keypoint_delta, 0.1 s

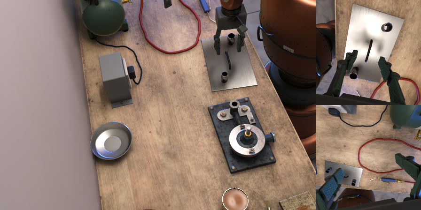R -109 886 1058, 0 100 0, -56 0 83, 138. L 138 1066 950, -1 100 0, -100 -1 -9, 64. Camera 1146, -10 83 55, 99 12 0

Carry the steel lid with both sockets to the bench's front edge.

R499500499 L499462499497501500506499501
